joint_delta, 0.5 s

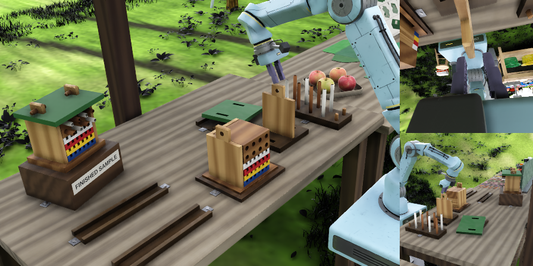R joints 9 30 9 83 -42 114 -37, 524 -28 209, -43 1 -90, 0 -100 -1, 23. Torso joints 472. Base. Camera -293 1087 771, 64 -61 -47, -71 -70 -8

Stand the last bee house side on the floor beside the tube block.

R498512499532531432539500 B500500500
